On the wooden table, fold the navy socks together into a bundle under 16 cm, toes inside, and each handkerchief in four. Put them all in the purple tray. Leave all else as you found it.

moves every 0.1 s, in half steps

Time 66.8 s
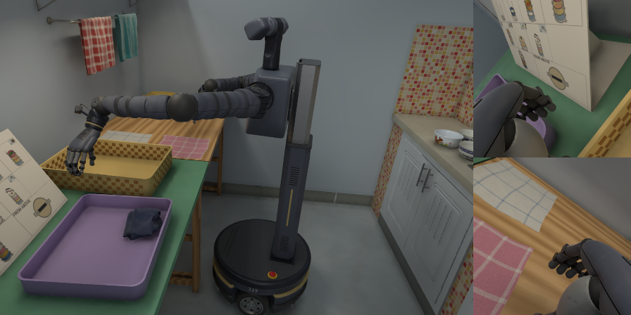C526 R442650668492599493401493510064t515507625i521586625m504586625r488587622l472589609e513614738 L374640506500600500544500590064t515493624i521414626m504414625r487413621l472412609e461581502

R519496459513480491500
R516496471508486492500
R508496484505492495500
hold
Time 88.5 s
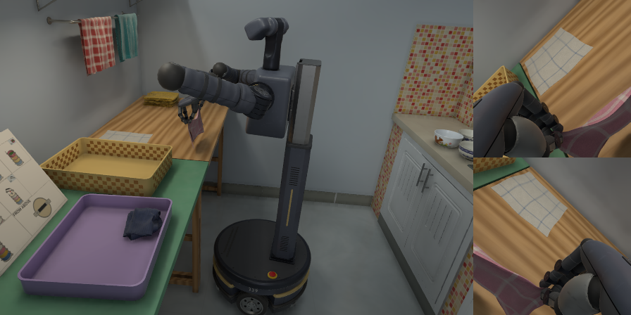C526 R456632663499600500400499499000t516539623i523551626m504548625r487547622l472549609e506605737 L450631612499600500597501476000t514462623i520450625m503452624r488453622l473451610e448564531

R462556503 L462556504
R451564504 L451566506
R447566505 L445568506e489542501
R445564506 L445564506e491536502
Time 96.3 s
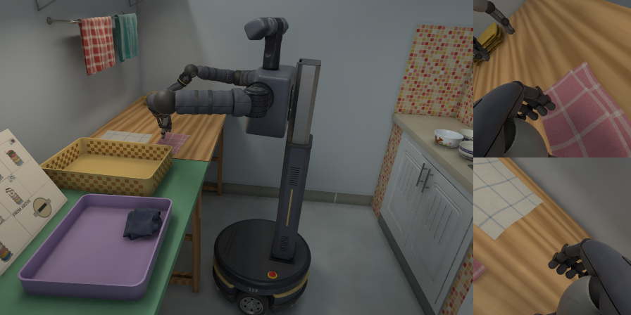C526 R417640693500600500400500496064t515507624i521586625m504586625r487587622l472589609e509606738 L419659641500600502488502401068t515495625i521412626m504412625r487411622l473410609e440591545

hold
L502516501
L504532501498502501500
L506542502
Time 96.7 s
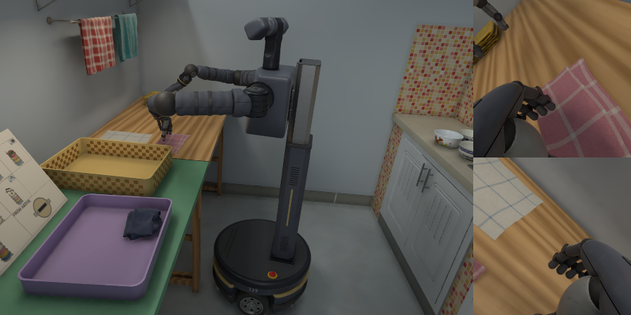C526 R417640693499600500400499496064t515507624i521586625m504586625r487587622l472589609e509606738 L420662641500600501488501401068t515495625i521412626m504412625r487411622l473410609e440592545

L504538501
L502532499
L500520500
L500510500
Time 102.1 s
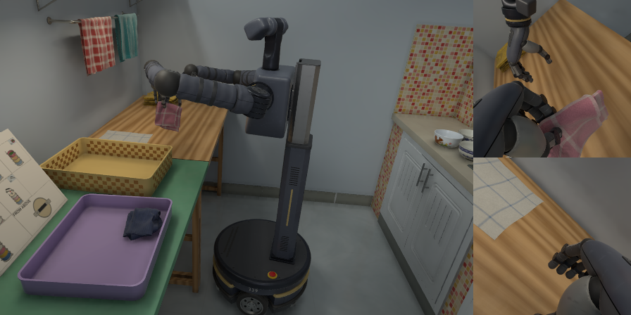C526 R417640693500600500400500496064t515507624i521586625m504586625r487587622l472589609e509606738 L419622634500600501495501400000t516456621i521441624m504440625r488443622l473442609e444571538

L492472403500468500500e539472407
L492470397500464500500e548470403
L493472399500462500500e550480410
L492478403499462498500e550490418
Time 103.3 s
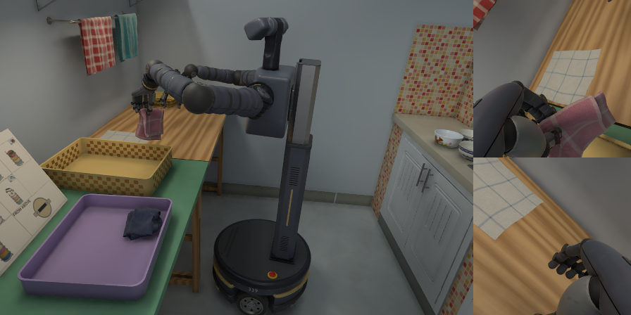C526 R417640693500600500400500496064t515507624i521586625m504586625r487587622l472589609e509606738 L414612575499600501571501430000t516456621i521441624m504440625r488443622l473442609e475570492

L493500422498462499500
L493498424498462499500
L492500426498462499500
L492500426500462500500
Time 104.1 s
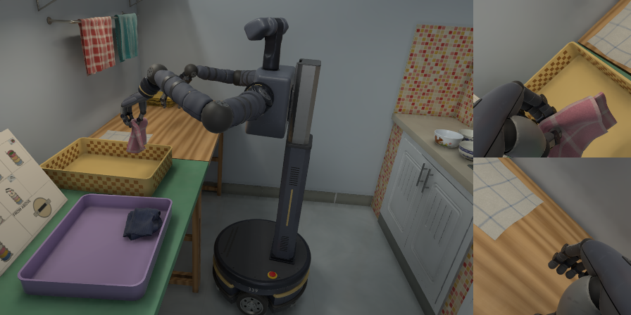C526 R417640693500600500400500496064t515507624i521586625m504586625r487587622l472589609e509606738 L411612543499600500598501479000t516456621i521441624m504440625r488443622l473442609e490581482

L492500428499462502500
L494500428500462500500
L494500428499462498500
L494500428498462499500
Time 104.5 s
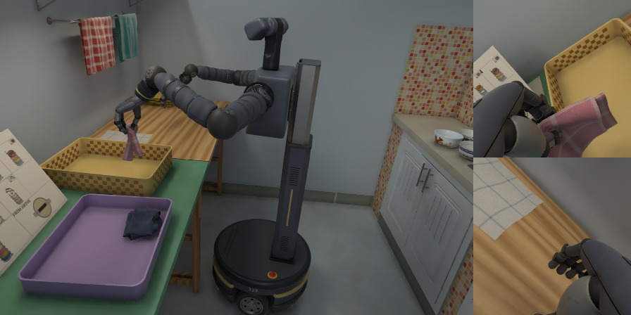C526 R418640693500600500400500496064t515507624i521586625m504586625r487587622l472589609e509606738 L410612528500600500600500508000t516456621i521441624m504440625r488443622l473442609e494585480

L492498428500462500500
L492498426500462500500
L494500426498462499500
L494502426498462499500
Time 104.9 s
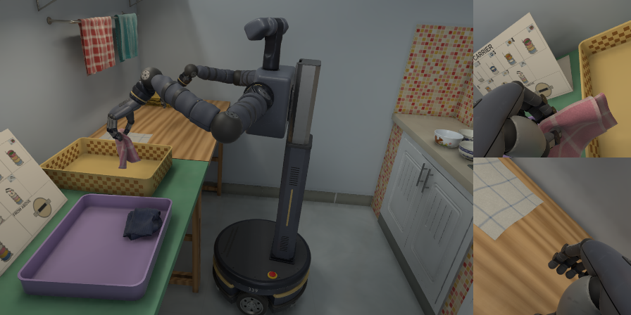C526 R418640693499600500400499496064t515507624i521586625m504586625r487587622l472589609e509606738 L408612512500600500594500535000t516456621i521441624m504440625r488443622l473442609e497587479

L492502426500462500500
L492504426500462500500
L493506424500462500500
L493508422498462499500
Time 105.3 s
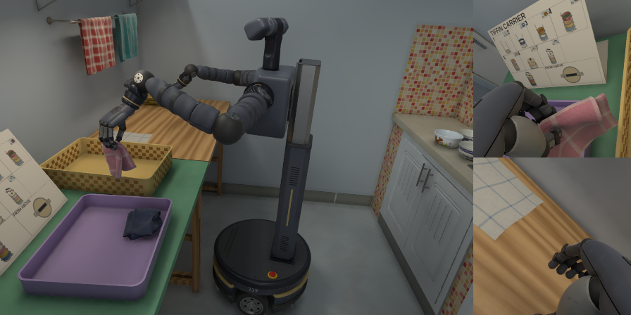C526 R417640693499600500400499496064t515507624i521586625m504586625r487587622l472589609e509606738 L407613496500600500580500560000t516456621i521441624m504440625r488443622l473442609e498588478

L493508422498462499500
L492510421499462502500
L492512419499462502500
L493514416498462499500
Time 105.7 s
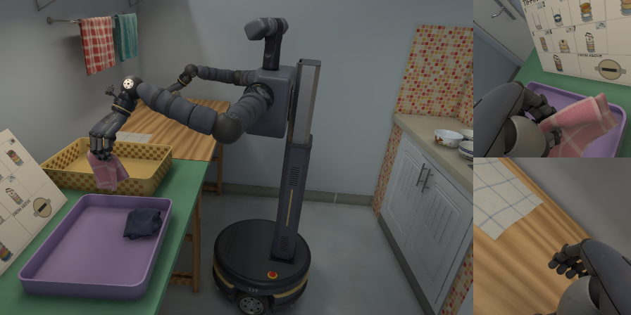C526 R417640693499600500400499496064t515507624i521586625m504586625r487587622l472589609e509606738 L405616478499600500560500580000t516456621i521441624m504440625r488443622l473442609e497588478

L494516414498462499500
Re499500502 L492516411500462500500e484484506
L491518409500462500500e479478509
L490516404498462501500
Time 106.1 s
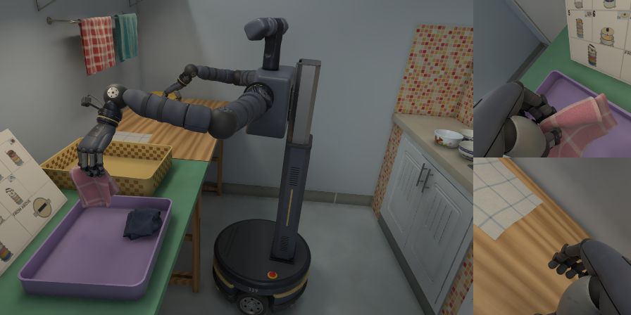C526 R417640693499600500400499496064t515507624i521586625m504586625r487587622l472589609e509606738 L403619459500600500535500594000t516456621i521441624m504440625r488443622l473442609e493585480

L493522401498462499500
L491520399500464500500
L489520398500466500500
L490518413498472501500
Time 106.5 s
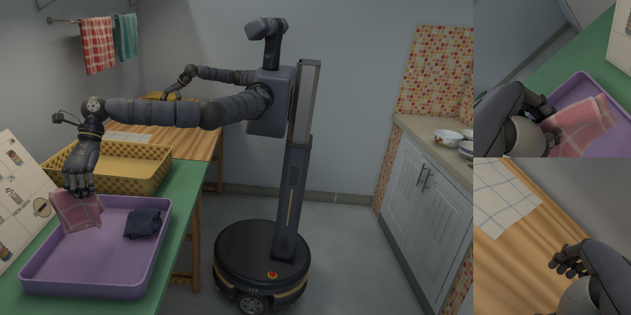C526 R417640693499600500400499496064t515507624i521586625m504586625r487587622l472589609e509606738 L402624437500600500509500600000t516456621i521441624m504440625r488443622l473442609e484580485

L492514436498480501500
L496508466
hold
hold
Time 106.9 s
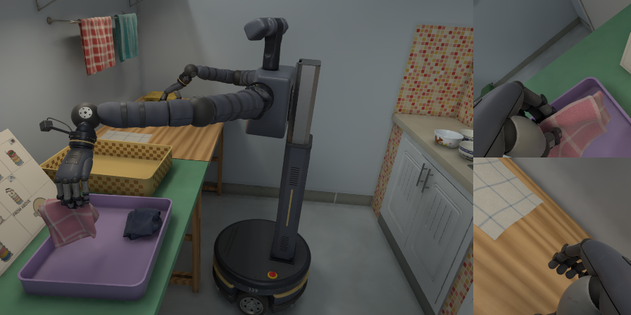C526 R417640693500600500400500496064t515507624i521586625m504586625r487587622l472589609e509606738 L401625431500600500503500600000t516456621i521441624m504440625r488443622l473442609e476580489

L500500500
hold
hold
hold
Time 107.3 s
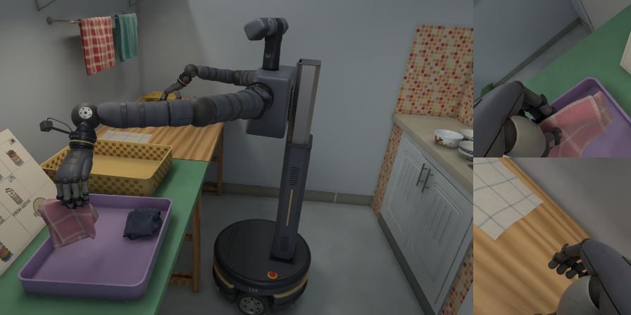C526 R417640693500600500400500496064t515507624i521586625m504586625r487587622l472589609e509606738 L401625431500600500503500600000t516456621i521441624m504440625r488443622l473442609e476580489

hold
hold
hold
hold
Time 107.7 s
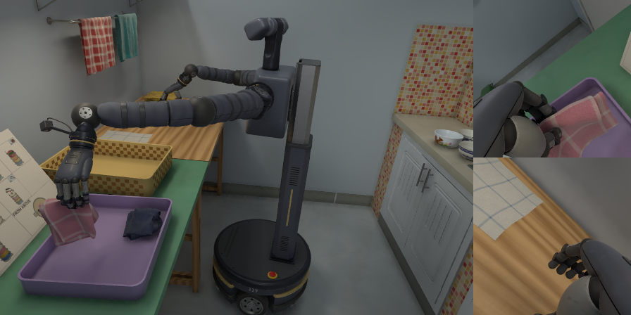C526 R417640693500600500400500496064t515507624i521586625m504586625r487587622l472589609e509606738 L401625431500600500503500600000t516456621i521441624m504440625r488443622l473442609e476580489

hold
hold
hold
hold
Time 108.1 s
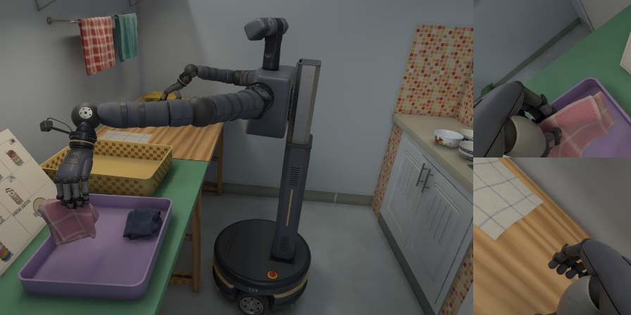C526 R417640693500600500400500496064t515507624i521586625m504586625r487587622l472589609e509606738 L401625431500600500503500600000t516456621i521441624m504440625r488443622l473442609e476580489

hold
hold
hold
hold
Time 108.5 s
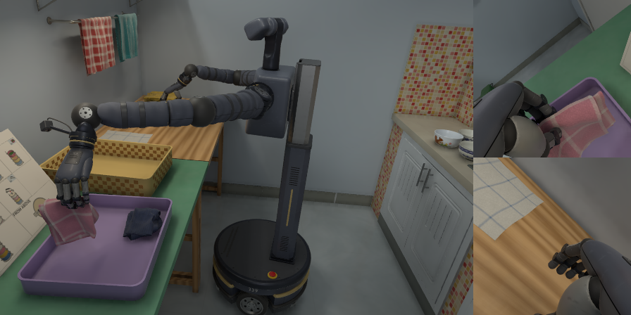C526 R417640693500600500400500496064t515507624i521586625m504586625r487587622l472589609e509606738 L401625431500600500503500600000t516456621i521441624m504440625r488443622l473442609e476580489

hold
L499518504492498500500
L500538508482498499500
L501550513473500501500
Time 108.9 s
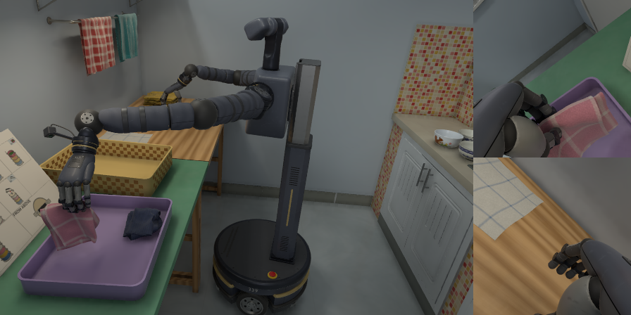C526 R417640693500600500400500496064t515507624i521586625m504586625r487587622l472589609e509606738 L401630431500600491503509600000t516456621i521441624m504440625r488443622l473442609e478581488

L500552515471500501500
L501558521471500501500
L501564529475500502500
L501568544485500502500e501526496
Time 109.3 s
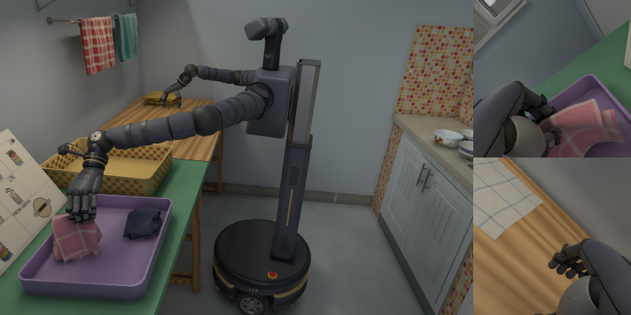C526 R417640693500600500400500496064t515507624i521586625m504586625r487587622l472589609e509606738 L401643436499596471503529596000t516456621i521441624m504440625r488443622l473442609e481585486

L502570554e498526499
L503566561
L503560569
L503552577501500498500
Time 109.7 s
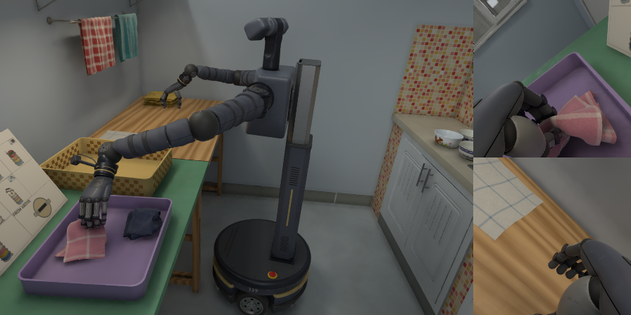C526 R417640693500600500400500496064t515507624i521586625m504586625r487587622l472589609e509606738 L401655447498595470502530595000t516456621i521441624m504440625r488443622l473442609e479590486

L501544583
L503534585
L503526585e476502514
L502516571e480496513
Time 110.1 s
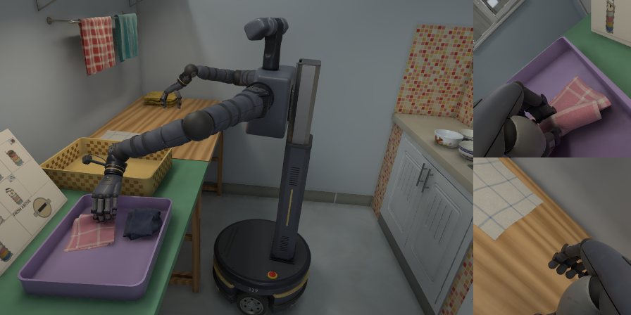C526 R417640693500600500400500496064t515507624i521586625m504586625r487587622l472589609e509606738 L402664467499595470503530595000t516456621i521441624m504440625r488443622l473442609e475591489

L500508554
L503504530t500501500i499502500m500499500r500497500l499496500
Lt500513502i500494500m500493500r500491500l499490500
Lt499521503i500489501m500489501r500490499l500491500
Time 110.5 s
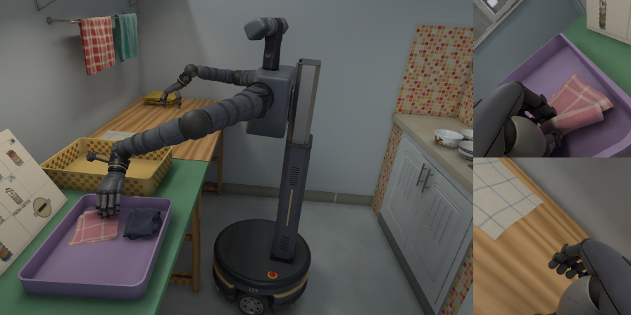C526 R417640693500600500400500496064t515507624i521586625m504586625r487587622l472589609e509606738 L402665473499595470503530595004t516458622i521441624m504439625r488440622l472438609e473591491

Lt499520503i500488501r500491499l500488500
Lr500492500l501492500
Lt500505500m500498500
hold
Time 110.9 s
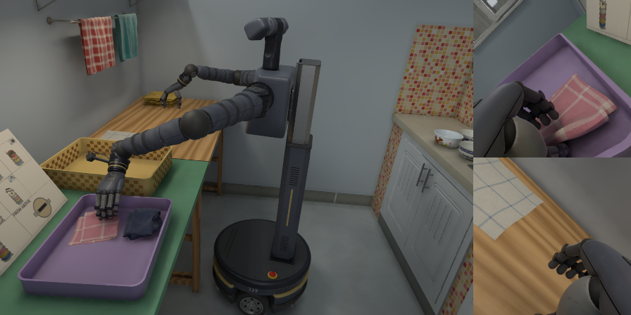C526 R417640693500600500400500496064t515507624i521586625m504586625r487587622l472589609e509606738 L402665473499595470503530595034t515478624i521429625m504429625r488429622l473426609e473591491

hold
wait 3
R493502496 L500476508
R484504490 L500448515502502501500t500504500i500496500m500496500r500495500l500496500
R477506486 L499422518506510500500t500513500i500487500m500487500r500488500l500488500
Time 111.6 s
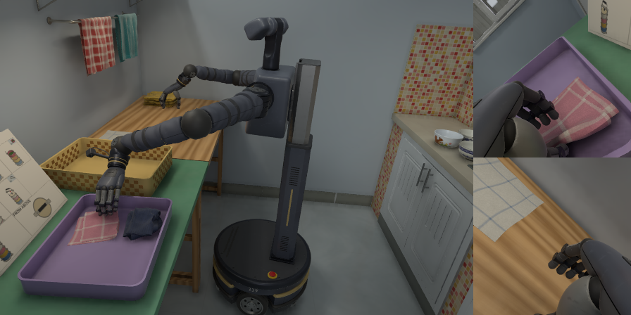C526 R416640693500600500400500496064t515507624i521586625m504586625r487587622l472589609e507606737 L402661474499596470503530595034t515478624i521429625m504429625r488428622l473426609e475590490

R473508483 L499410520508516500500t500514500i500486500m500486500r500487500l500488500
R470510480500498500500 L491416541511522499500m500489500r500489500
R468510479 L482434568513526497500
R467510483 L473454588513530497500r500498500l500497500e490480508
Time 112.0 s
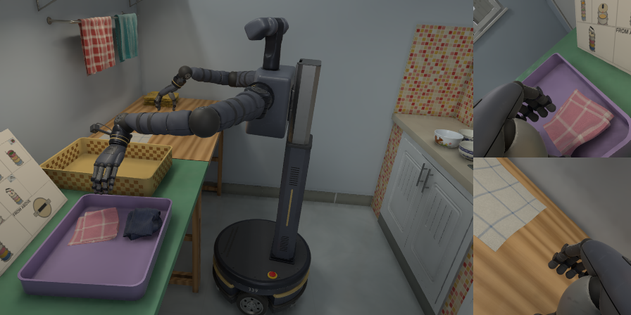C526 R410642688500600500400500495064t515507624i521586625m504586625r487587622l472589609e501608733 L400642483496598479518522596063t515492624i521414625m504414625r487414622l473413609e480586486

R467510483 L470468598513532497500e480480513
R468510481 L472480600514532495500e475482518
R470508480 L472488600514532493500
R470508480499498502500 L471494596512534493500
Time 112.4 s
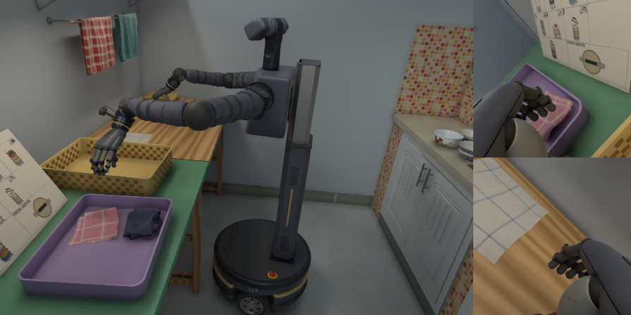C526 R403645684500600500400500495064t515507624i521586625m504586625r487587622l472589609e495609728 L394637505495599489541512591064t515492624i521414625m504414625r487413622l472411609e475582490

R470508482 L471498596512536495500
R470510482 L471500596510536494500
R472508482 L471498596508536494500
R472508482 L471500594505536495500e464484534
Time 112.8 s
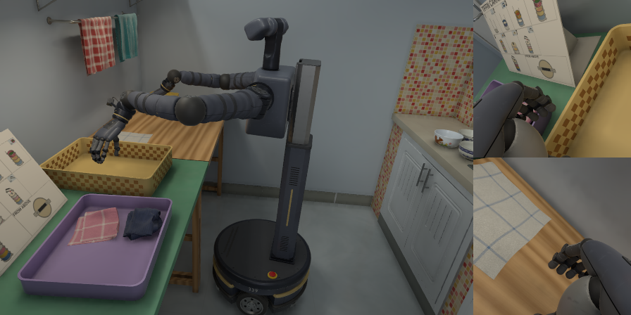C526 R397646681499600500400499494064t515507624i521586625m504586625r487587622l472589609e490610723 L389637523498600496561504579064t515492624i521414625m504414625r487413622l472411609e468581496

R472508482500498500500 L471500594505536497500
R472508482 L473498594502536499500
R472508482 L473500594502536501500
R470508482 L473500594502538501500
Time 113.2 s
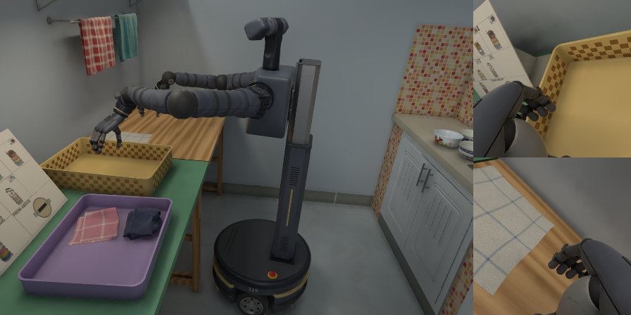C526 R391648677500600499400500493064t515507624i521586625m504586625r487587622l472589609e485610717 L383637543500600499580501560064t515492624i521414625m504414625r487413622l472411609e460579504

R470508480 L473500594500538500500
R472508480500498500500 L473500596500536500500e467492547
R472510482 L472500598500536500500e468492550
R471510484 L472500598500538500500e467498554
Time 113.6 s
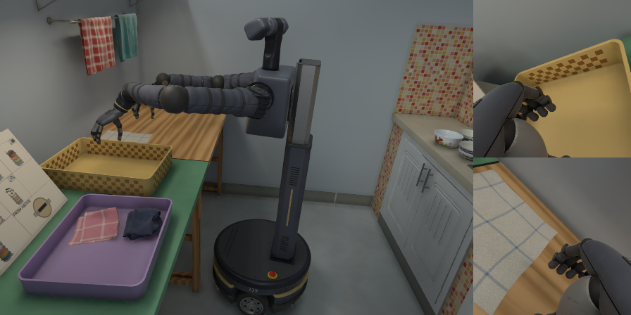C526 R384650672500600500400500492064t515507624i521586625m504586625r487587622l472589609e480610710 L376637566500600499594500533064t515492624i521414625m504414625r487413622l472411609e452578514

R470510482 L470500600502538501500e469500556
R470512480 L470500600502536501500
R470514480 L471500602499534502500
R470514482501498502500 L471506602499534502500
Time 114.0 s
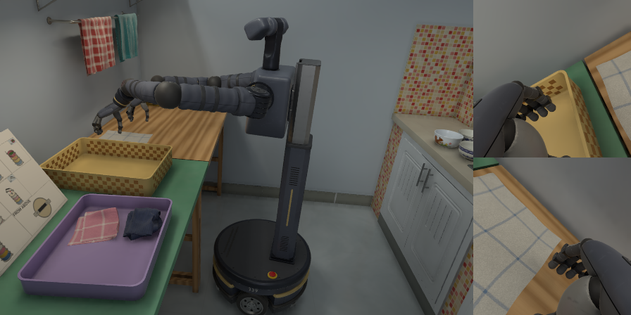C526 R377653668500600499400500492064t515507624i521586625m504586625r487587622l472589609e475609702 L370638588500600499600500506064t515492624i521414625m504414625r487413622l472411609e446579527

R472514482 L471514602502534501500
R472516482 L474534592502532501500e477524573
R472518482500500500500 L476556583499530502500
R473520483 L481576563499526502500
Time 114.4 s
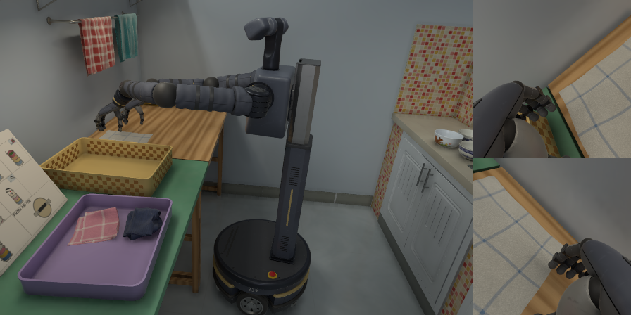C526 R371657665500600500400500491064t515507624i521586625m504586625r487587622l472589609e471609693 L364644608500600499598500482064t515492624i521414625m504414625r487413622l472411609e441584543

R477522486 L486584546502522501500
R482518489 L491574527502516501500
R487512493 L494554515502512501500
R493506496 L498528508
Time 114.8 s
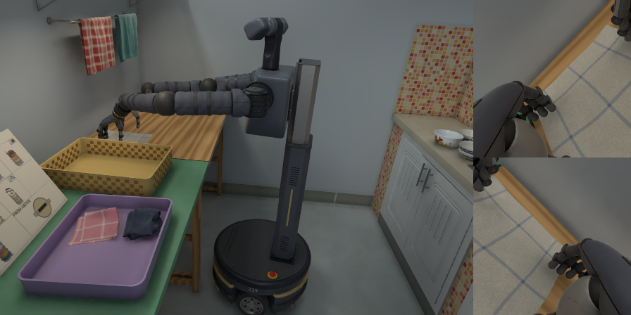C526 R367660662500600500400500491064t515507624i521586625m504586625r487587622l472589609e469609685 L361660616500600500595500469064t515492624i521414625m504414625r487413622l472411609e440594551

R499502498
L500500500499500502500
hold
hold
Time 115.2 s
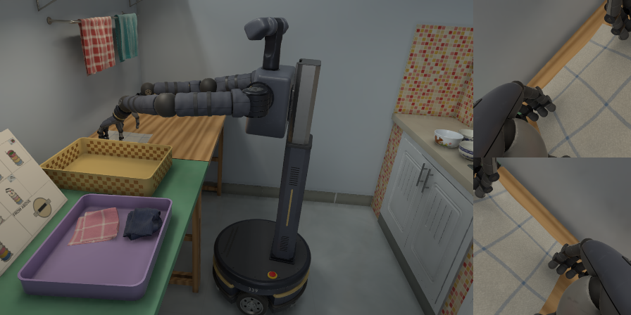C526 R367661662499600500400499491064t515507624i521586625m504586625r487587622l472589609e469609684 L361661616499600500595501468064t515492624i521414625m504414625r487413622l472411609e440595551

R498516501500498500500 L501514498
R496530501 L501528498501500498500
R496536501 L500536500e502512509
R496532501 L498532499
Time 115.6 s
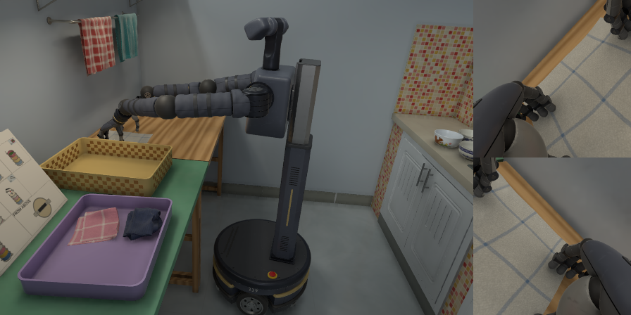C526 R366665662500600500400500490064t515507624i521586625m504586625r487587622l472589609e468610680 L361665616500600500595500468064t515492624i521414625m504414625r487413622l472411609e440597552

R498526499 L500524500
R500516500 L500516500
R502512501 L502512501
hold
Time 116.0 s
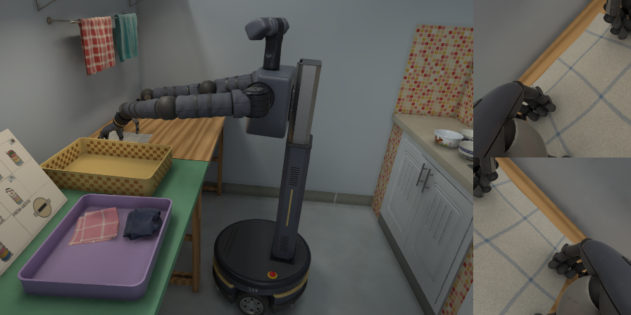C526 R366668662499600500400499490064t514507624i521586625m504587625r487587622l472589609e468610677 L361668616499600501595501468064t515492624i521414625m504413625r487413622l472411609e440599553

L500510500
Rt501503500i500497500m500497500r500497500l500497500 Lt501497500i500503500m500503500r500503500l500503500
Rt501508500m500498500r500494500l500494500 Lt501492500m500502500r500506500l500507500
Rt501515499i500493500m500496500 Lt501485500i500507500m500504500
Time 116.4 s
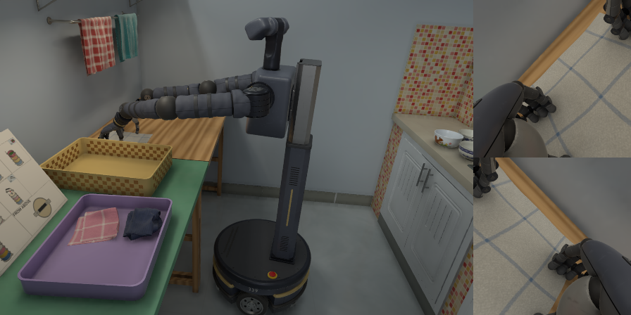C526 R366668662499600500400499490061t515509624i521584625m504585625r487583622l472584609e468610677 L361668616499600500595501468060t515490624i521416625m504415625r487417622l473416609e440599553

Rt501521498i500491499m500495499r500496500l500496500 Lt501480499i500509500m500505500r500504500
Rm500494499r500496500l500497500 Lt501484499m500505500r500504500l500502500
Rt501509500i500494500m500494500r500494500l500494500 Lt501491499m500505500r500506500l500505500
Rt500501500i500497500r500496500l500496500 Lt500499500r500504500l500504500
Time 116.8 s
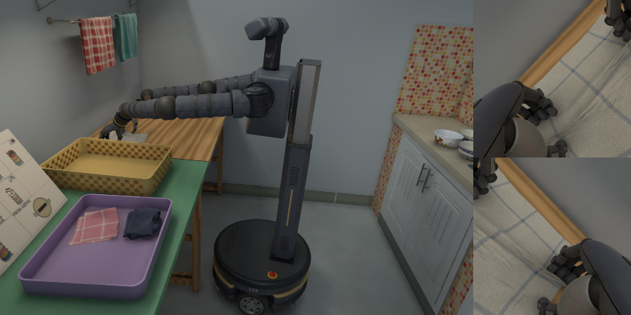C526 R366669662499600500401499490036t515527623i521577625m504579624r487577622l472579609e468610677 L361668616499600501595501468037t516473623i521423625m504421625r487423622l473421609e440599553

Rt500494501i500500501m500499500r500499500l500499500 Lt500506501i500501500m500501500r500501500l500501500
Rt500489501i500503500m500502500r500503500l500504500 Lt499511501i500498500m500499500r500497500l500497500
Rt500487502m500502501r500504500 Lt500512501i500497500r500496500l500496500
Rt500488501i500504500 Lt500513501
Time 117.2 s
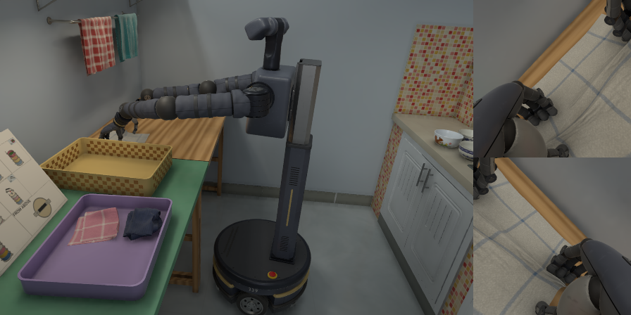C526 R366668662499600500401499490044t515520624i521579625m504580625r487579622l472582609e468610678 L361668616499600501595501468044t515480624i521421625m504420625r487421622l472418609e440599553

Rt500488501i499503500 Lt500511500i500497500
Rt500489500i500501500 Lt500510500
Rm500501500 Lt500508500
Rt500500501i500496500m500498500r500497500l500497500 Lt500499500i500502500m500503500r500503500l500503500
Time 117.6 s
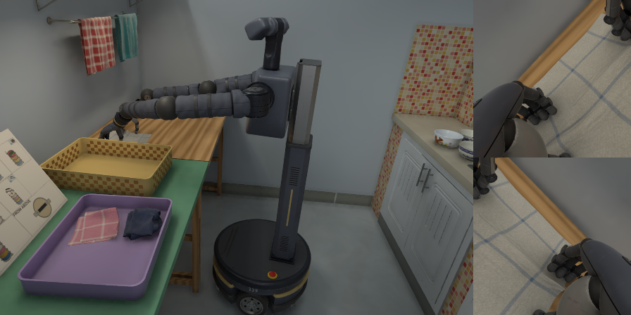C526 R366668662499600500400499490054t515511624i521580625m504580625r487580622l472582609e468610677 L361668616499600501595501468054t515489624i521420625m504420625r487420622l472418609e440599553

Rt500508500i500497500r500494500l500495500 Lt500492500i500503500m500501500r500505500l500505500
Rt501516499i500494500m500497500 Lt501484499i500506500m500503500
Rt501521497i500493499m500496499 Lt501479498i500509499m500503500r500503500l500503500
Rt501519497i500492499m500495499r500497500l500497500 Lt501482498i500509499m500505500r500503500l500503500
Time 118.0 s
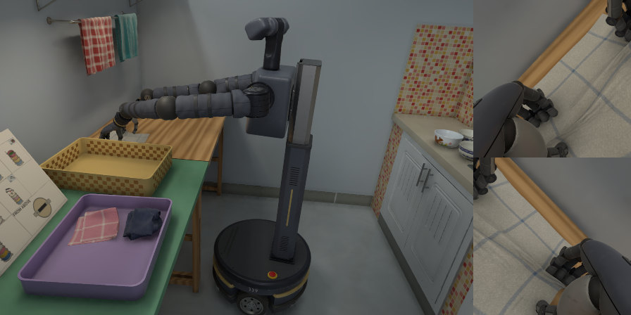C526 R366669662499600500401499490033t516527623i521573625m504576624r487575622l472577609e468610677 L361668616499600501595501468034t516473623i521426625m504423625r487425622l472423609e440599553

Rt501513497i500493499m500493499r500496500l500495500 Lt501488498i500510499m500506500r500505500l500505500
Rt500507499i500494500m500494500r500495500l500494500 Li500508499m500506499r500506500l500506500
Rt500500501i500496500r500495500l500495500 Lt500499500i500505500m500505500r500506500l500506500
Rt499496502i500498500r500496500l500496500 Lt499503501r500505500l500505500
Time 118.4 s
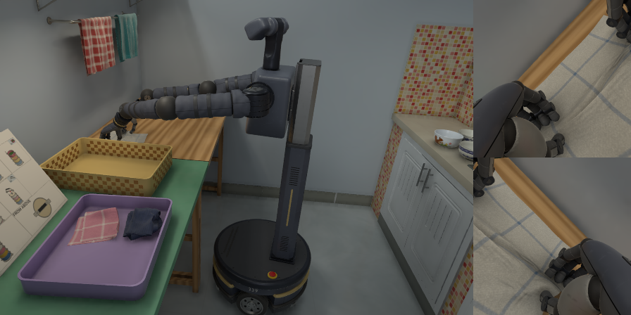C526 R365669662498600500401498490020t516535622i521568624m504570624r487569622l472571609e468611678 L361669616499600501595501468019t516465622i521432624m504430624r488432622l472430609e440599553

Rm500498501r500496500l500497500 Lt499504502r500504500
Rt500495502i499500501m500499501r500499500l500499500 Lt499505501i499500500r500501500l500501500
Rt499493502i500499501m500498501r500501500l501501500 Lt499506502i500500501m500502501r500499500l500499500
Rt500498501i500501500m500500501r500499500l501499500 Lt500499500i500501500m500500501r500501500l500501500
Rt500506499i500497499m500498500r500498500l500497500 Lt501492498i500504499m500502499
Rt501511497i499495498m500497499r500497500 Lt501486496i499507498m500503499r500503500l500503500
